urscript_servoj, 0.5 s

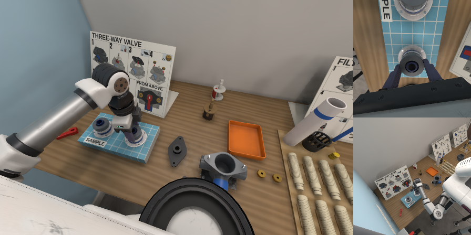R joints -114 96 75 132 76 97 56, 473 252 902, 0 0 -100, 97 25 0, 56. Torso joints 547. Base. Camera 243 21 1333, 60 18 -78, 28 -96 0
servoj([-1.9880, 1.6754, 1.3149, 2.3053, 1.3201, 1.6895, 0.9745])
rq_move(126)
set_torso([0.547])
set_base([0.000, 0.000, 0.0000])

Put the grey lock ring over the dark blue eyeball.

servoj([-1.9896, 1.6718, 1.3155, 2.3064, 1.3210, 1.6986, 2.0372])
rq_move(145)
set_base([0.000, 0.000, -0.0001])
